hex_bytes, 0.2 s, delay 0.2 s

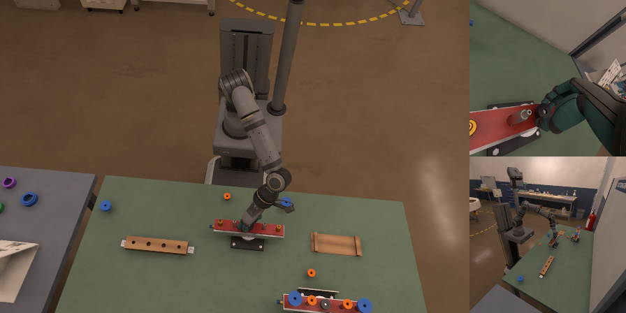R 65 994 370, 0 100 0, -81 0 -58, 22, tips 10 22 104, 18 56 105, 3 57 105. Base. Camera 1109, 1 84 55, 100 -1 0

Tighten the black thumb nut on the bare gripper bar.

80480980180780A805E99800800800800800800800800800800800800
